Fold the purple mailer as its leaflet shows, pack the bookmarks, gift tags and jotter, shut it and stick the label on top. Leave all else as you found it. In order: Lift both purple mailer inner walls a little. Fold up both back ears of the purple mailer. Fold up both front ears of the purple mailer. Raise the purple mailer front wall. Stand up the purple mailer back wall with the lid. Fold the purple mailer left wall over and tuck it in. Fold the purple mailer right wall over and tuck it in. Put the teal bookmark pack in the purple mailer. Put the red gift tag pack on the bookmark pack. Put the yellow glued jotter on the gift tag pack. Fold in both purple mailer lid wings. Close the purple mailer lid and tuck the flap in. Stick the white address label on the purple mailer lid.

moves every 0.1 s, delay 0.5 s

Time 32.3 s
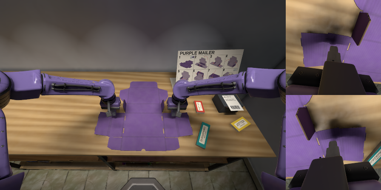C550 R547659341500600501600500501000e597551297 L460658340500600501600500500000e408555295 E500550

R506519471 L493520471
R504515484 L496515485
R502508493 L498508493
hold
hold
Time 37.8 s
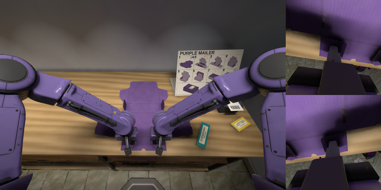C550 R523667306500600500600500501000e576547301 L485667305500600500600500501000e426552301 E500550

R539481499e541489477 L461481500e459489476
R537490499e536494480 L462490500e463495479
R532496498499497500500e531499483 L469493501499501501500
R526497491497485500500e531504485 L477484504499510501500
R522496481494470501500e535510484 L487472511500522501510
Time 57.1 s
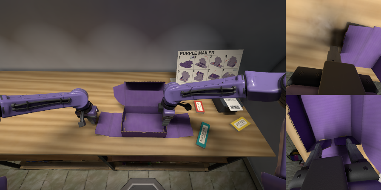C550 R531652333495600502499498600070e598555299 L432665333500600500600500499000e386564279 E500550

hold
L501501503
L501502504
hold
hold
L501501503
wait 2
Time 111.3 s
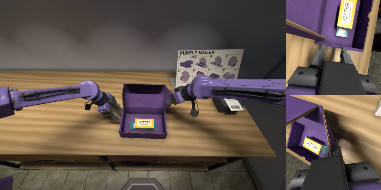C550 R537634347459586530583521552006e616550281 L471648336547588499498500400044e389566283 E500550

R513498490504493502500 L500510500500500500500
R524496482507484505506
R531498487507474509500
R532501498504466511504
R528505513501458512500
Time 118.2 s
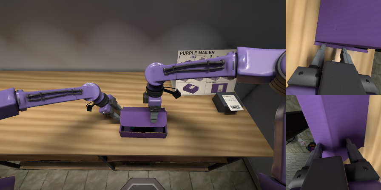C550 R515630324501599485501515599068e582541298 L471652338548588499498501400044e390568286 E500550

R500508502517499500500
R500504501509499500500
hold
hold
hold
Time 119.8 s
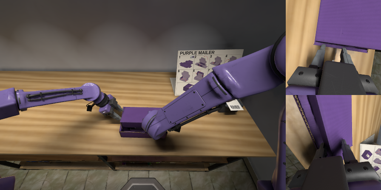C550 R514642322501587550501450587044e562525288 L472652338548588499498501400044e391568286 E500550

R499519495484500501500
R499519497
R500515499496500500500
R500511500
R500504501
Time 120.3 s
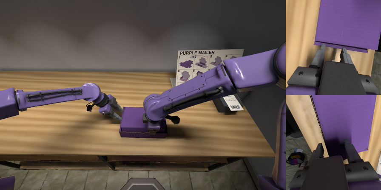C550 R514646317501599511502489599060e574534294 L471652337548588499498500400044e390568285 E500550

R500498501 L499505500
R500485504 L494494500
R500472507499500500491 L487481499499500501497
R500462510e515488490 L483468499500499501500
R500461509500500500480 L482464498
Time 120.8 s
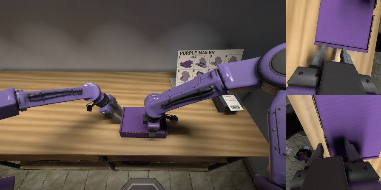C550 R514651316500600501502499600060e575542299 L471652338548588499498501400044e390568286 E500550

R500472506 L487474499
hold
L498497501499500500500
R500500502
hold
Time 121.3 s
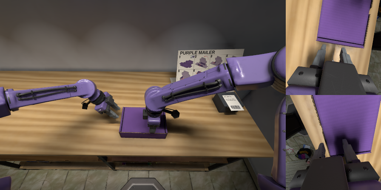C550 R514642318500600500502500600040e578539296 L467645337547588499498500400041e388566281 E500550

hold
L500500499
hold
hold
R500500499
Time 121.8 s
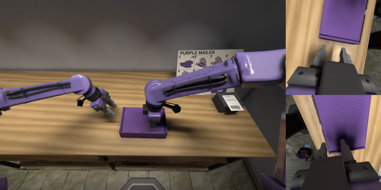C550 R514637319500600500502500600040e580537294 L465640336547588499499500400041e386564278 E500550

L499500500
hold
hold
L500501500
hold
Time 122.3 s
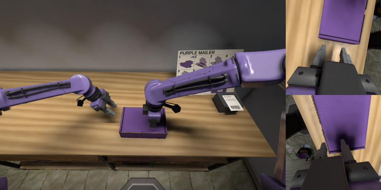C550 R514637319500600500502500600040e580537294 L465640336547588499499500400041e386564278 E500550

hold
hold
R500499501500499502500
R499497505499498504500
R499494509498496508500
R500492514498495511500
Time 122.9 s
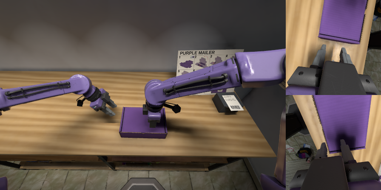C550 R514637319500600500502500600040e580536294 L464640337547588499499500400041e386564278 E500550

R503490519499494515500
R506488525500493518500
R513486532502493520500
R522486537504493522500
R533487542507494522500
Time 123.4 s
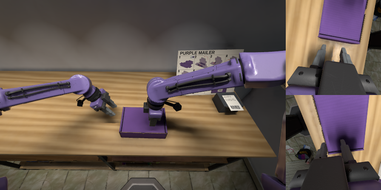C550 R514636321495600498499501600040e583538295 L465640337547588499499500400041e386564278 E500550

R546489544510495522500
R560493545514497521500e555543466
R574498543517499519500e554545457
R589503539519502515500e549543450
R601508532521504510500e543538443
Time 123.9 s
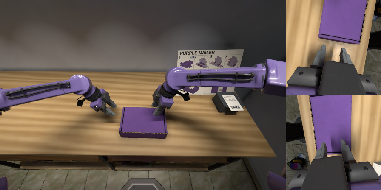C550 R519630334467594498488498599040e601548293 L465640337547588499499500400041e386564278 E500550

R611513521522506506500e536535440
R617517510522507501500e530529435
R619519498520508497500e522523435
R617519487518509493500
R611518478516509490500
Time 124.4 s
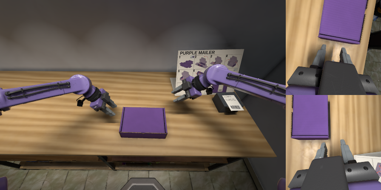C550 R547628353442580516489473596040e624566278 L464640337547588499499500400041e386564278 E500550

R602517471513508489500e506511445
R590514467511507488500e502506452
R577511467508506488500e499501459 Le499504500
R561508471506505490500e498499467
R544505477504504492500
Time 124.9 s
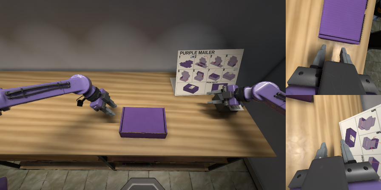C550 R598635355446571545499445584040e636578251 L464640337547588499499500400041e385564278 E500550

R527503485502503495500
hold
hold
hold
R500500500
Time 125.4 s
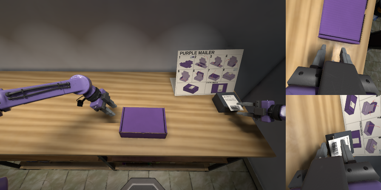C550 R633641342462570560497434575040e638581231 L464640337547589499499500400041e385565278 E500550

hold
R500502501 L502498501
R499514507 L511493506500500498500
R498525514500501500500 L521488513500500495480
R498528522 L529490518500500493500
R498522527 L531495520500500493460
R499512527500501499500 L523500514500500495500
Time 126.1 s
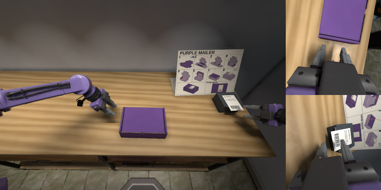C550 R638641339466571562496433574040e637581227 L464640337547588499499500400041e385565278 E500550

R499504523
R499497514 L503500501
R500492505501500500493 L500499499501500499500
R500489500
R500489499500500500485
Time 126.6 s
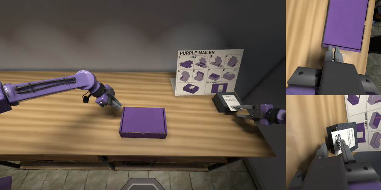C550 R637650346466571562497433574040e638581235 L473637342552585499498500400000e390565284 E500550

R500491499
R500493500
hold
hold
R500499500
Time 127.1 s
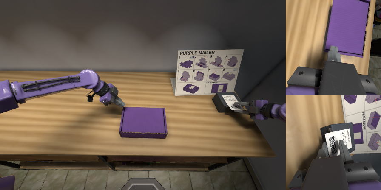C550 R637649352466570562497433574033e638581241 L476637344554584499498500400000e392565286 E500550

R500499500500500500482
hold
hold
hold
hold
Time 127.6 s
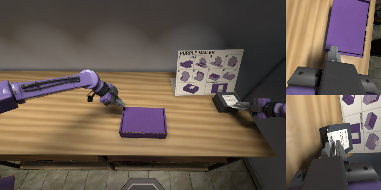C550 R637646352466571562497433574017e638581240 L476637344555584499498500400000e391565286 E500550

hold
hold
hold
hold
R499500499
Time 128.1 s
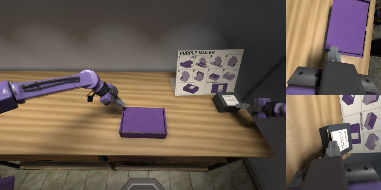C550 R637646352466571562496433574000e638581240 L476637344555584499498500400000e391565285 E500550

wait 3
R499494500
R499488501
R499480504499500500500
R499476507496501500500
R499470514491501500500
R499467521484500500500
R498463529476500500500
